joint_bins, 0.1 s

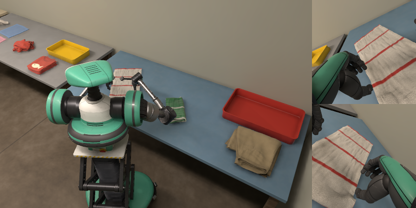R joints 39 34 -36 114 25 -78 39, 545 -118 111, 10 9 -99, 99 10 11, 40, tips 15 19 124, 21 74 126, 4 75 125, -12 75 122, -28 77 109. L joints 36 19 -32 110 11 -84 37, 555 74 112, 12 -9 -99, -99 4 -13, 40, tips 15 -19 124, 21 -74 125, 4 -74 125, -12 -75 121, -28 -76 109. Torso joints 237. Base. Camera -891 -403 1296, 73 7 -68, 6 -100 -3

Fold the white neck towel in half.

136 121 127 113 129 130 124 107 128 128 128 128 128 128 128 128 128 128 128 128 128 128 128 134 125 129 117 130 131 125 107 128 128 128 128 128 128 128 128 128 128 128 128 128 128 128 128 128 128 128
